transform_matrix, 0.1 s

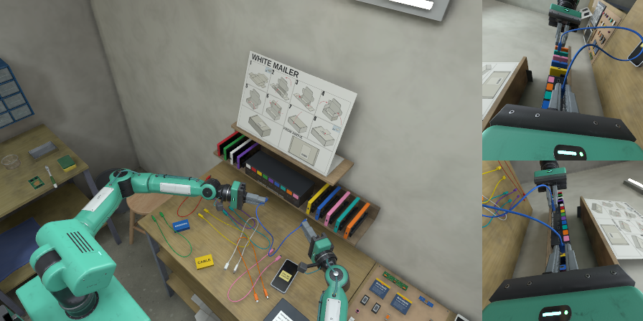R 718 -231 284, 45 89 0, -1 1 100, 11. L 714 -36 265, 46 -89 -4, -5 2 -100, 8. Base. Camera 72 -541 1256, 52 50 -69, 69 -73 -1
right matrix: -0.894 -0.007 0.449 0.718 0.449 0.009 0.894 -0.231 -0.011 1.000 -0.005 0.284; gripper: 0.011
left matrix: -0.885 -0.054 0.463 0.714 -0.465 0.017 -0.885 -0.036 0.040 -0.998 -0.040 0.265; gripper: 0.008
base: 0.000 0.000 0.000

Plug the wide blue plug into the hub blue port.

right matrix: -0.888 -0.004 0.460 0.737 0.460 0.001 0.888 -0.235 -0.004 1.000 0.001 0.267; gripper: 0.000
left matrix: -0.878 0.006 0.480 0.735 -0.480 0.000 -0.878 -0.032 -0.005 -1.000 0.003 0.268; gripper: 0.000
